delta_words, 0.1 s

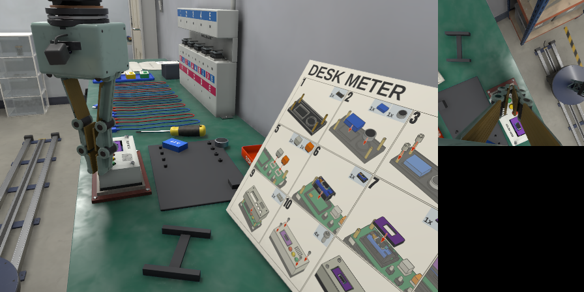R -219 267 544, 0 100 0, -97 0 26, 8. Base. Camera 346, 1 40 92, 100 -1 0

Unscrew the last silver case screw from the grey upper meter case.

R right 4 ccw 20 close 1 B500500500
